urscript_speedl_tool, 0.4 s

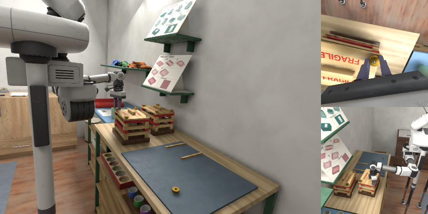R -277 302 1229, 0 100 0, -82 0 57, 27. Base. Camera 490, 2 21 98, 100 -9 0

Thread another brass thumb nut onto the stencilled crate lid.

speedl(in_tool([0.000, 0.000, 0.000, 0.00, 0.00, 0.00]), a=5)
rq_move(158)
set_base([0.000, 0.000, 0.000])
